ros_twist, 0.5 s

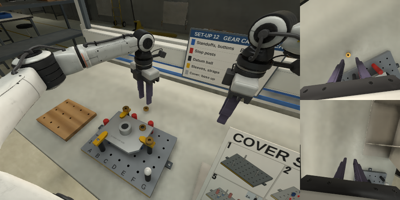R 502 -89 168, 0 0 -100, -99 16 0, 27. L 566 220 93, 0 -1 -100, -48 -88 1, 45. Base. Camera 148 31 498, 69 27 -67, 37 -93 0

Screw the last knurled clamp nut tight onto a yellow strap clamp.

right_twist: {linear: {x: 0.000, y: 0.000, z: 0.000}, angular: {x: 0.00, y: 0.00, z: 0.00}}
right_gripper: {position: 0.027}
left_twist: {linear: {x: 0.021, y: 0.004, z: -0.098}, angular: {x: 0.00, y: 0.01, z: 0.31}}
left_gripper: {position: 0.045}
cmd_vel: {linear: {x: 0.000, y: 0.000}, angular: {z: 0.000}}
